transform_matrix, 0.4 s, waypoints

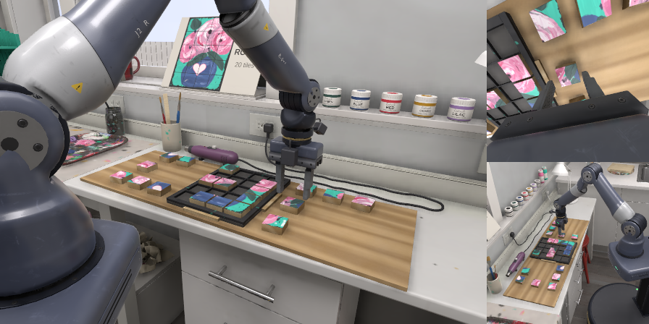R 397 -385 58, 0 -1 -100, -52 -85 0, 56. Base. Camera -276 -266 381, 94 0 -35, 0 -100 1
matrix: 0.852 -0.524 0.005 0.397 -0.524 -0.852 -0.007 -0.385 0.007 0.003 -1.000 0.058; gripper: 0.056
base: 0.000 0.000 0.000

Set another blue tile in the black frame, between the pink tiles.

matrix: 0.847 -0.531 0.003 0.398 -0.531 -0.847 -0.006 -0.386 0.006 0.003 -1.000 0.031
